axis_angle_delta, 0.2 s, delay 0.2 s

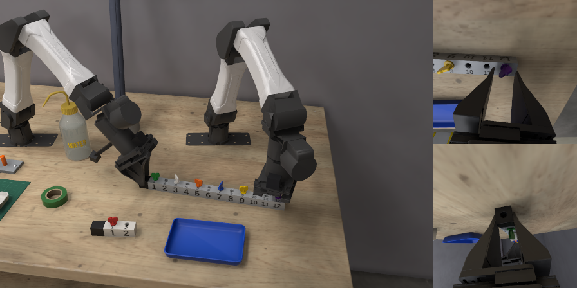R 278 94 20, 15 59 -79, -97 24 0, 25. L 363 438 44, 1 0 -100, 38 93 0, 32. Camera 1117 256 710, -82 3 -57, 3 100 1

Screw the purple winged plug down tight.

right position: 0.0 0.0 0.0; rotation: 0.04 0.10 -0.99 0.1; gripper: 1.4
left position: 0.0 0.3 0.0; rotation: -0.01 0.00 1.00 51.4; gripper: 3.2
